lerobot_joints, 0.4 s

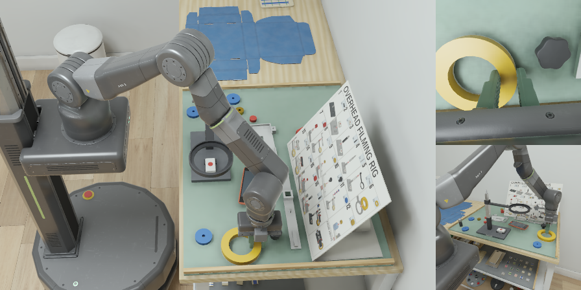R joints 32 65 66 -1 49 58, 542 -381 31, 0 -1 -100, 100 0 0, 21. Torso joints 483. Base. Camera 411 -1125 1285, 2 66 -75, 100 -4 -1
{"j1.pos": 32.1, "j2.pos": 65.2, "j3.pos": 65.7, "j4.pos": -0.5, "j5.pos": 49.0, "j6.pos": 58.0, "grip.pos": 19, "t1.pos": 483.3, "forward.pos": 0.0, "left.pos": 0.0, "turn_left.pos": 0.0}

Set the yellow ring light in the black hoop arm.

{"j1.pos": 32.1, "j2.pos": 63.8, "j3.pos": 65.8, "j4.pos": -0.5, "j5.pos": 50.5, "j6.pos": 58.0, "grip.pos": 10, "t1.pos": 483.3, "forward.pos": 0.0, "left.pos": -0.1, "turn_left.pos": 0.0}
